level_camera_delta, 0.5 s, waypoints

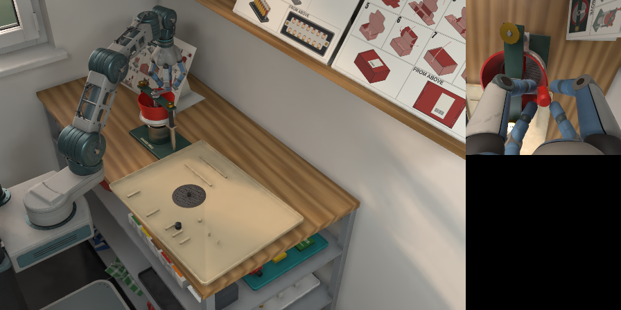R -234 1019 1694, 0 100 0, 100 0 2, 38, tips 0 -29 157, 29 0 157, 0 29 158, -28 0 157. Base. Camera 1263, 0 63 78, 100 -1 0

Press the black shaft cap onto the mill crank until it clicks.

R500466500500500500501t500500500i500500500m500500500r500500500
